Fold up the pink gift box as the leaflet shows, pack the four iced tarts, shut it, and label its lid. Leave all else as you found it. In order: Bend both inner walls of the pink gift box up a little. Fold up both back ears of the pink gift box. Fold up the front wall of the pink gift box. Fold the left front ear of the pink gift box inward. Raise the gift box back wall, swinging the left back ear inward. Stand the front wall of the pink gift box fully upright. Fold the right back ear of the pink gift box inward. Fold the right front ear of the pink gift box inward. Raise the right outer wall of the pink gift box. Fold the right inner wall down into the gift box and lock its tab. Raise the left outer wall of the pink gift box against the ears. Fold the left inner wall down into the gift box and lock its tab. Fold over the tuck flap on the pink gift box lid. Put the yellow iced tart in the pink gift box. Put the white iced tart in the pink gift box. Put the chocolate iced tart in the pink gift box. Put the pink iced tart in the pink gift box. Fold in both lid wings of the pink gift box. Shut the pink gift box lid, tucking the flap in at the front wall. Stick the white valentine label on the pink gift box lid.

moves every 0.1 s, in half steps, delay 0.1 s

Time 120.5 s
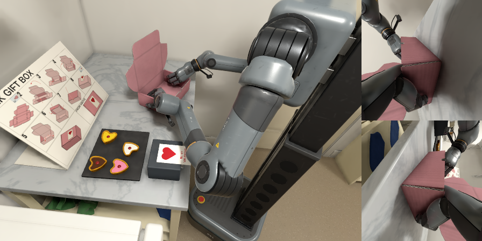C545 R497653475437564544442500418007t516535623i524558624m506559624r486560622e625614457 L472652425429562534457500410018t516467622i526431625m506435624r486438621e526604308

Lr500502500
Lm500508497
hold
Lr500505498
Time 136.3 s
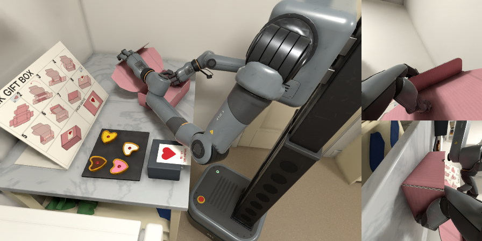C545 R497653475437563545442500418007t517535623i524558624m506559624r486560622e625614456 L449619452448554566551582473053t517481625i527413626m506409624r484410621e525613336

L502520503499500503500t501490497i499517498m500513499r501514500e491496491
L501522502t500492498i499516499m500511500r501514500e492496490
L503522501t500494499i499514499m500510500r500502499e495496491
L504520500500500500500t500498500r500503499e498498492
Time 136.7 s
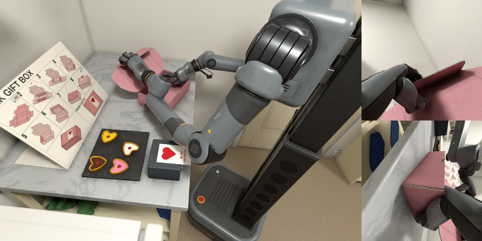C545 R497653475437563545442500418007t517535623i524558624m506559624r486560622e625614456 L449621452447553566550583473032t518470622i526422624m506420624r484419622e522613335

L506518499t499512502i500501500m500505500r501506499e501498493
L504516500e501500493
L503514501t499512502m500506499r501507500e502500495
Lt499509501m500506499r501508500e503500498
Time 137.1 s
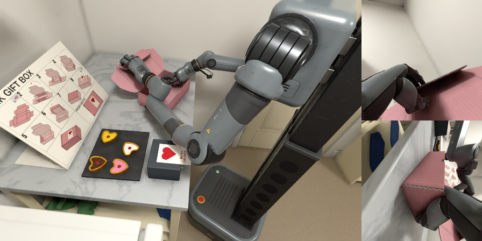C545 R497653474437563545442500418007t517535623i524558624m506559624r486560622e625614456 L450623452447553566549583474033t518474622i526426625m506422625r485421621e522612334

Lt499509501i500501500m500507499r501508499
Lr501508499
Lt499508501m500506499r501508499
Rt501509497i500498499 Lt499509501i500497500m500502499r500505499
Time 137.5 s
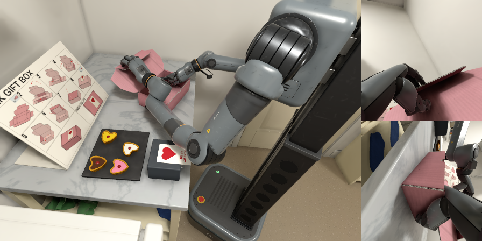C545 R497653475437563545442500418007t517535623i524558624m506559624r486560622e625614456 L450623452447553566549583474037t517479623i526426625m506425625r485424621e522612334

Rt502517494i499493497m500495498r500496498 L501504502499500498500t499510501r500504499
Rt503523491i499490496m500494497r500495498 L502498499498500497500i500498500r500503499
L504492495497500495500t499510500i500496500m500497499r500499499
Rt503523491 L506488494497500495500t499506499i500498500
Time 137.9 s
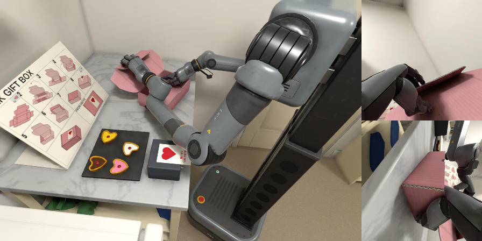C545 R497653475437564545442500418005t516536623i524557623m506559624r486560621e625614456 L450623451448553566550582473045t517486624i526424625m506426625r485425621e523612334

R497524504 L508484493499500494500t500503499i501495500m500493499r500495499e552520512
L510480492499498494500t501499500i500496500m500493500r500495500e568522524
L518474488496498493500t501500500i501494500m500491500r499493500e578520525
L525470484496498493500t501498500i500498500m500495500r500497500e556510506
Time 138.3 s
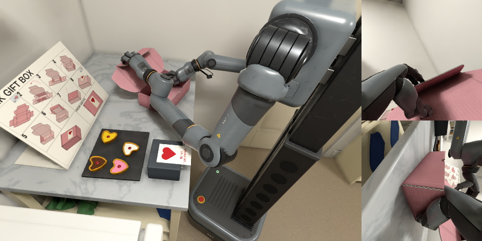C545 R497653475437564545442500418005t516537623i524557623m506559624r486560621e625614456 L453619450450557566553580471056t516492623i527419625m506419624r484419621e533616336

L535468481498498492500t500503500i500495500m500493500r499493500e514498467
L542466477495498491500t500501500i500498500m500500501r500497500e483488441
L542460472492498490500t500506500i501492500m500496501r499493500e473484439
L538452470490494490500t500501500i500497500m500501500r500499500
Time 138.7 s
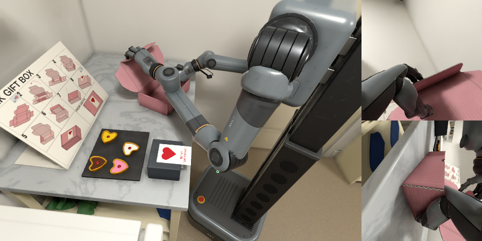C545 R497653475437564545442500418005t516537623i524557623m506559624r486560621e625614456 L461611445453561564557576470064t517492624i527413625m506411624r484411621e537616331

L528452464488492491500t500506500i501494500m500495500r500496500
L520456457486492492500t500505500
R497520504 L509472454483494489500
R498514501 L501488456476498481500
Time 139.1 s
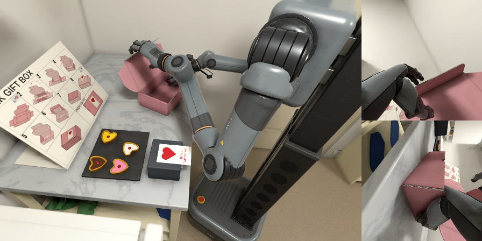C545 R497653475437564545442500418005t516537623i524557623m506559624r486560621e625614456 L468601436454569556563570466073t517497624i528408625m506408625r483408621e532612321

R500508500 L495500457471500477500
R499500498 L495506457470502475500e447464470
R498498497 L493510454470502475500
R497500495 L486512450470502475500
